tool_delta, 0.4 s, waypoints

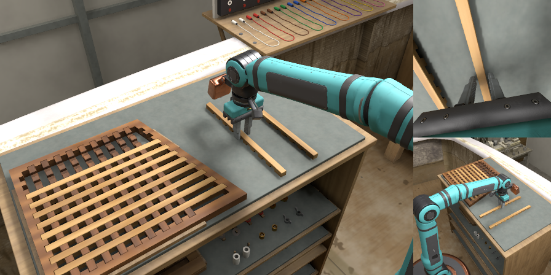R 92 753 845, 0 100 0, -84 0 -55, 28. Camera 788, -1 67 74, 100 2 0

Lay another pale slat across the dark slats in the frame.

R499501501500500500472
